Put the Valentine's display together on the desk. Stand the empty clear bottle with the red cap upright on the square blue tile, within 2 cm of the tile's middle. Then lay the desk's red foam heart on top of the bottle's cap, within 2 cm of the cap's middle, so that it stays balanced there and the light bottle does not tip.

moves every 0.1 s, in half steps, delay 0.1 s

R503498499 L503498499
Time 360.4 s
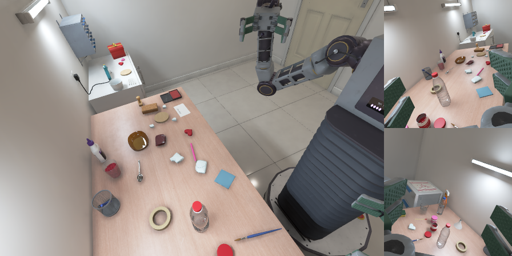C546 R551553395468506405405499532112e594644465 L575610279419507558558500581112e713647242

R495504488501502498500
R484514472504502498500
R471524450508504495500
R460534434512508491500
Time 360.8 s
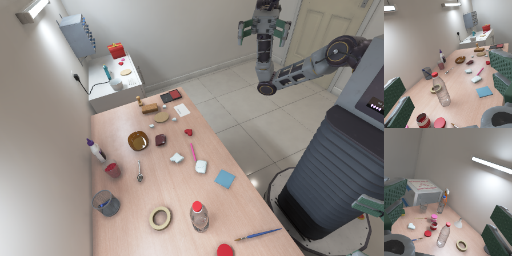C546 R547556390467510406406500533112e594643466 L575610279419507558558500581112e713647242

R454542424516512489500
R452546420520514486497
R454544424520514486500
R458540433519514488500e464436521
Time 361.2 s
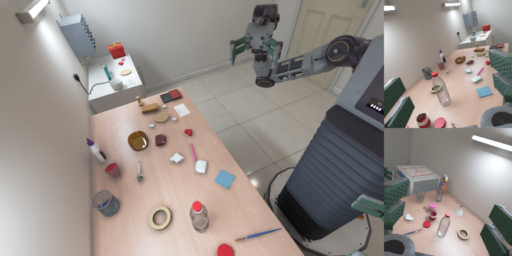C546 R537566373461526411409504541109e589632474 L575610278419507558558500581112e713647242

R461538440517512487494
R464536444517512487500
R465536449517514487500e449460477
R465536449517514487494e441492439
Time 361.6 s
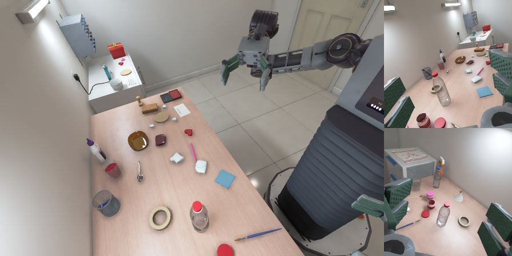C546 R529575360457541419413507549103e580621473 L575610279419507558558500581112e713647242

R463538441520514486500e433504414
R461542433524514484493e434492412
R459548429525516482500e438480412
R456550430525518482493e445478409
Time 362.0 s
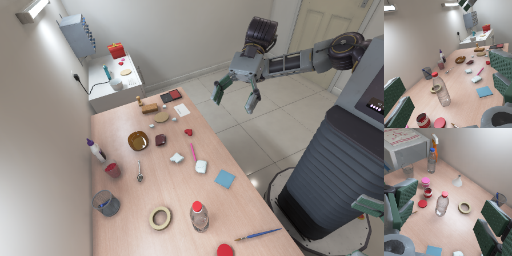C546 R520584346456558432420508559091e567619455 L574610278419507558558500581112e713647242

R454554429526518480500 L503496502
R455556427526516480494
R454558429525516482500
R455560431524516484493
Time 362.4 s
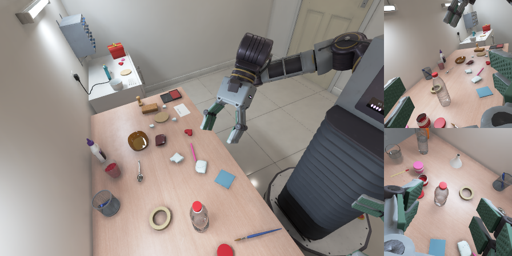C546 R510597330458576450428506569079e558615435 L575610278419507558558500581112e714647242

R455562434521516484500
R457564435520514486494
R458568438519512488500
R459574440516512489500
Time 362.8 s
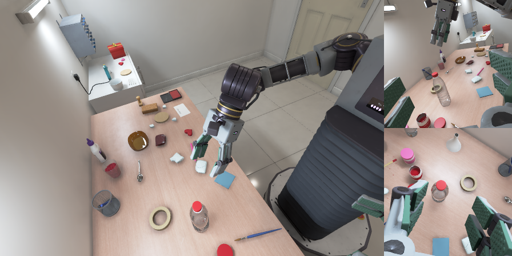C546 R500612316463587467436502577067e555611417 L575610278419507558558500581112e714647242

R461574449511508493500
R466570459505504496500
R474560473501502498500
R483548485
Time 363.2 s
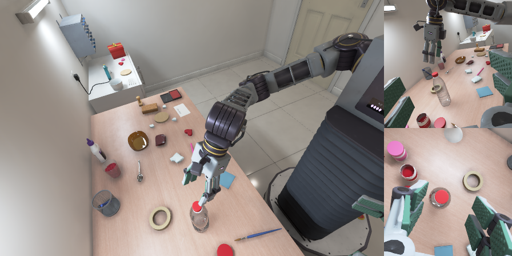C546 R493627306466590474439500579067e556610406 L575610278419507558558500581112e714647242

R492528493
R498510499
hold
hold
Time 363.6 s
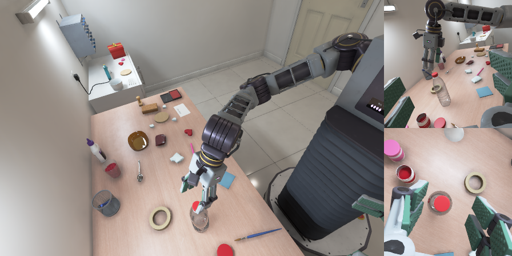C546 R492631305466590473439500579067e556612405 L575610278419507558558500581112e714647242

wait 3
R502494504
hold
R502494504
hold
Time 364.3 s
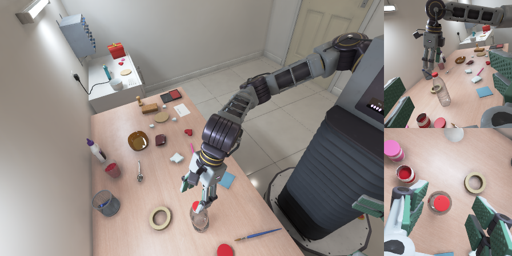C546 R492631305466590473439501579067e556612405 L575610278419507558558500581112e714647242

hold
R501518498500500500497
R500538493e508520486
R497550489500500500489
R494546490499500502486
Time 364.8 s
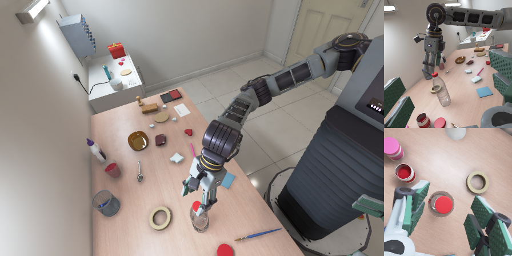C546 R491638303466590473439501579056e557615404 L575610278419507558558500581112e714647242

R495538492
R497526498
R497510501
R501502503
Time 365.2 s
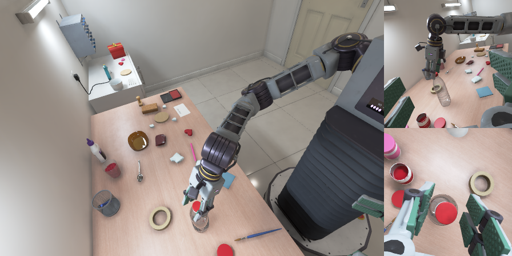C546 R490644302465590473439501579050e558617403 L575610278419507558558500581112e714647242

hold
R501498503500500500477
hold
hold
R502496504
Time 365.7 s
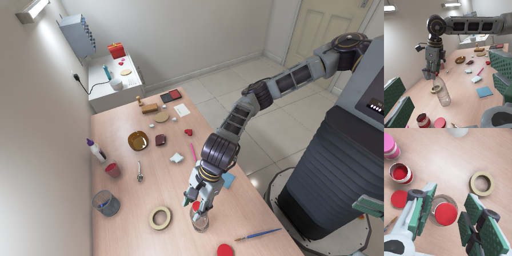C546 R490645302465590473439500579030e558617403 L575610278419507558558500581112e714647242

R502492504
R502478504
R502460501
R502444501
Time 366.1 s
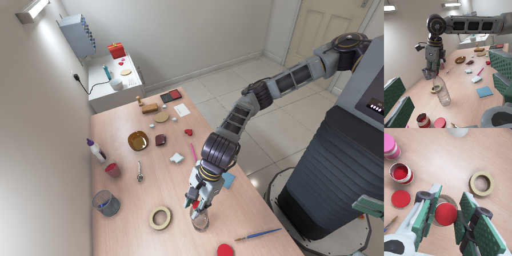C546 R490642302465590473439500579030e558615403 L575610278419507558558500581112e714647242

R502442501
R502460504
hold
hold
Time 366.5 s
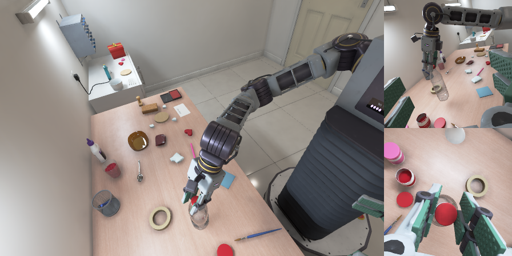C546 R490633302465590473439500579030e557611402 L575610278419507558558500581112e714647242

hold
hold
R512490519500502500500
R522482537
R534484560500504500500
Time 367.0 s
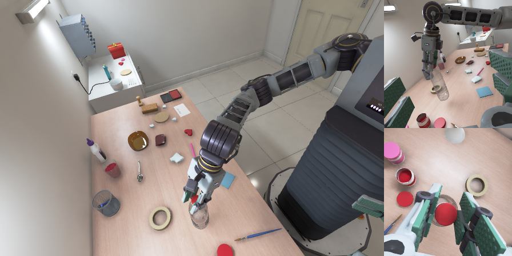C546 R492632304465590473440500580030e556613406 L575610278419507558558500581112e714647242

R543490577500506500500
R551496586498508499500e509534575
R552498589499510497500
R554498590501510498500
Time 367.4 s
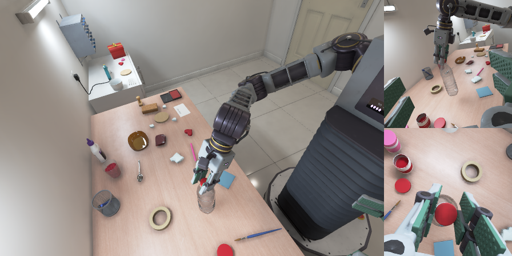C546 R501631320463589474444501583030e558619423 L575610278419507558559500581112e714647242

R552498589501510498500
R551502586501508498500
R549506582501508498500
R545512573501508498500
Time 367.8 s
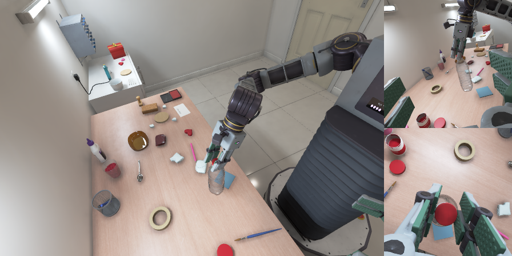C546 R511631338462589477449501586030e562622441 L575610278419507558559500581112e713647242

R538518565
R530528551501502498500 L502498501
R522536537
R512538519
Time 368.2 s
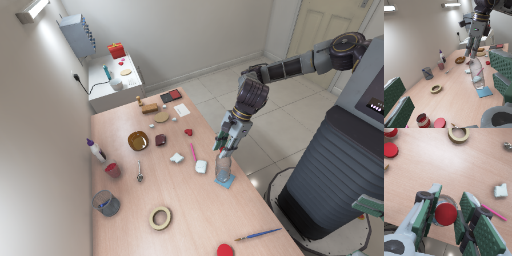C546 R518636351462590478452501588030e568624453 L575610278419507558559500581112e713647242

R506534510
R503524502e509514501
R502516501
R502506501
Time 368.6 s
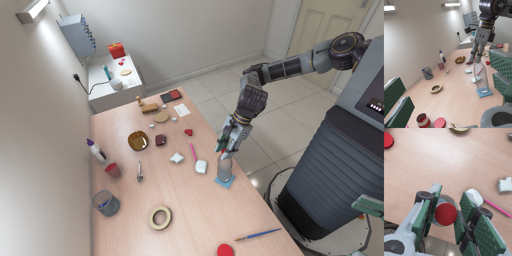C546 R519643352462590478452501588030e570626455 L575610278419507558558500581112e713647242

hold
hold
hold
R502502501501500498523
hold
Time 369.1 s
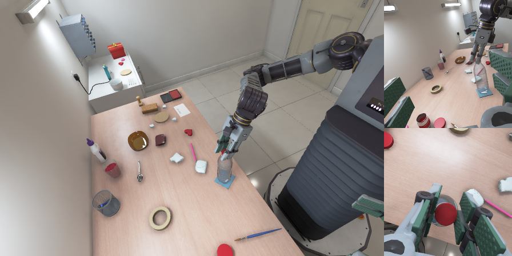C546 R519643352462590478452501588030e570626455 L575610278419507558558500581112e713647242

R502502501
hold
hold
hold
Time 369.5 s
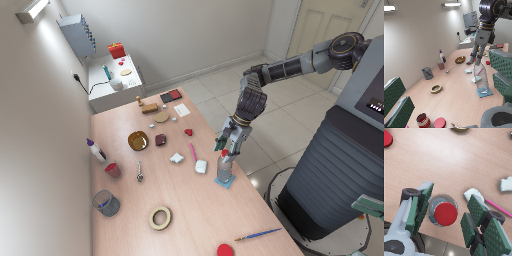C546 R519644352462590478452501588053e570626455 L575610278419507558558500581112e713647242

R505484503500500500506
R510460506
R506446525499502502513
R495446555
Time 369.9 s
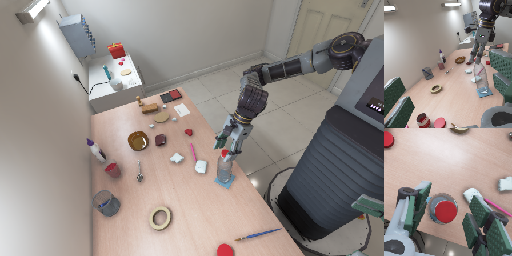C546 R520639353462590478452501588062e570624456 L575610278419507558558500581112e713647242

R477468582500506500510
R462498596499510497500
R452522600499514497500
R449530598501518498500
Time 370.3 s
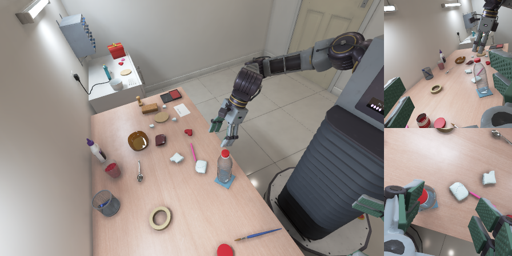C546 R514635370461590480457501590077e576619469 L575610278419507558559500581112e714647242

R449532598501520498500
R449532598501522498500
R452530597500522500500
R452532597502522501500
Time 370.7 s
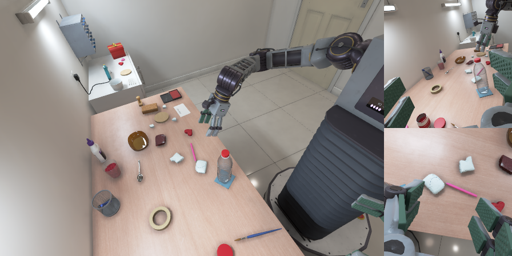C546 R502643391461591486470502596077e583613480 L575610279419507558558500581112e713647242

R452534597503522499500
R451538594501524498500
R451544590500522500500
R453552586500520500500
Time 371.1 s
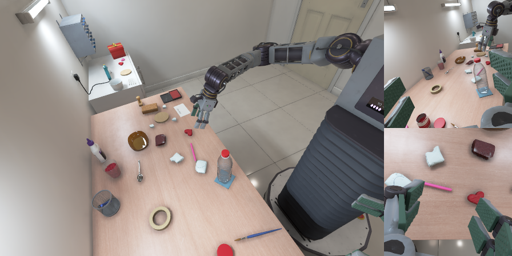C546 R491651411460591493487502599077e587610485 L575610279419507558558500581112e713647242

R456562578501518498500
R459570569503518499500
R464576553502514501500
R472576535
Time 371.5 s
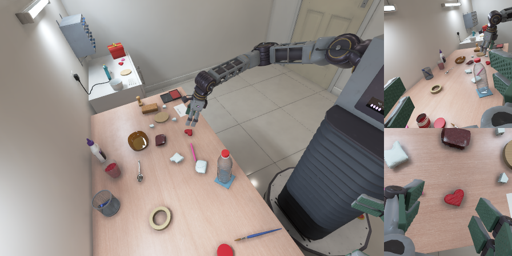C546 R481666427460592499500501600077e587613484 L575610279419507558558500581112e713647242

R481568521502504501500
R489554507
R495534501
hold
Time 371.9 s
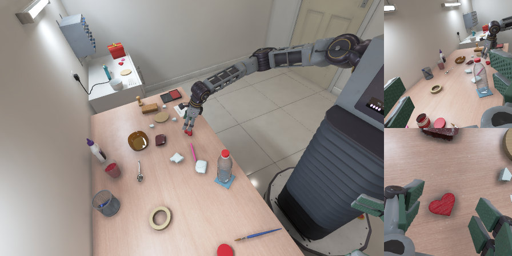C546 R476680431460592501503501600077e586618481 L574610279419507558558500581112e713647242

hold
hold
hold
hold
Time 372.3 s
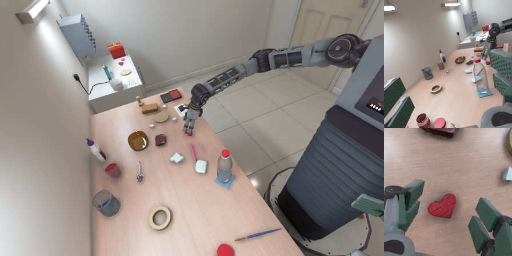C546 R476681431460592501503501600077e586618481 L575610279419507558558500581112e713647242

hold
R503496495
hold
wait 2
R499514497500498500497
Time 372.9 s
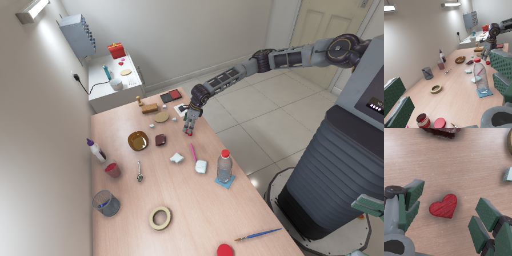C546 R476681430460592501503501600077e586618481 L575610279419507558558500581112e713647242

R496532495500498500491
R494542494500498500500
R495536497499498502497
R498528499
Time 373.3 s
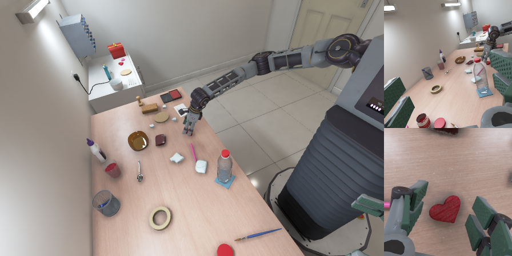C546 R475688429460592500501501600066e586622478 L574610279419507558558500581112e713647242

R500518500
R500508500
hold
hold
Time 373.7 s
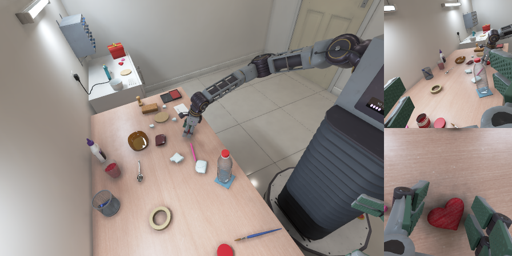C546 R474692429460592500501501600065e586623477 L575610279419507558558500581112e713647242

R503494499500500500477
hold
hold
hold
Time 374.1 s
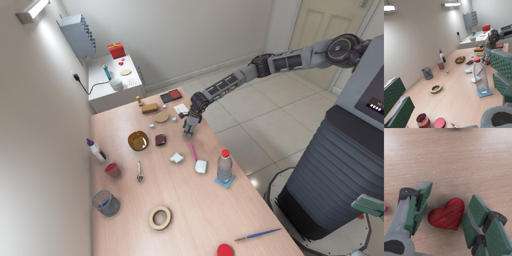C546 R475692429460592500501501600047e586623477 L575610279419507558558500581112e713647242

hold
hold
R503494499
R503476499
R503456499
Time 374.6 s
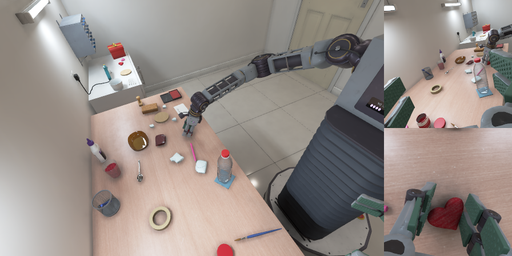C546 R475691429460592500501501600046e586623477 L574610279419507558558500581112e713647242

R502438501e498490503
R502436501
R503456499
hold
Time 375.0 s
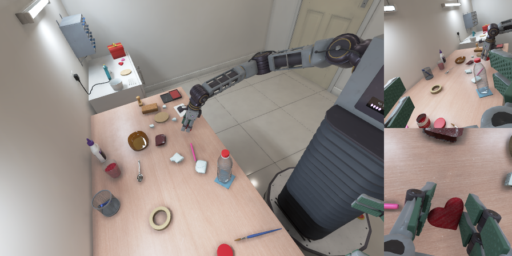C546 R475679430460592500501501600046e586620479 L575610279419507558558500581112e714647242

hold
hold
R511480486500498500500
R520462470500494500500
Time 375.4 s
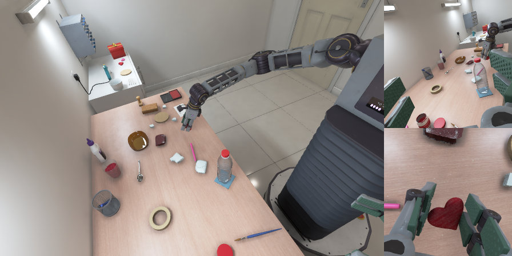C546 R475679428460592499501501600046e586619479 L574610279419507558558500581112e713647242

R528444454500492500500
R533434441500488500500
R537428434500486500500
R538424432500482500500
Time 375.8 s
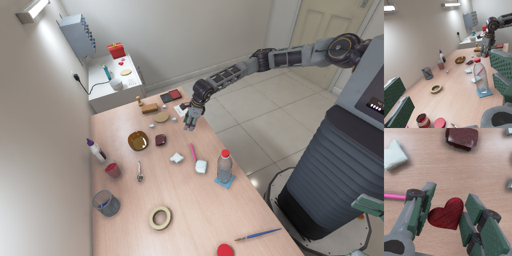C546 R482666417460591496492501600046e585616480 L575610279419507558558500581112e714647242

R538424432500480500500
R538426432500480500500
R541426431499480497500
R540426428499478497500
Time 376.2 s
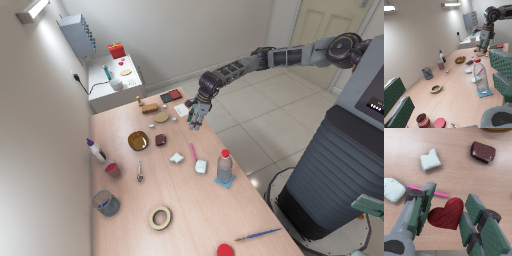C546 R490650403461591491478501598046e582615479 L575610279419507558558500581112e713647242

R541428427500478500500
R542432425500478500500
R543438423498480499500
R545444420498482499500
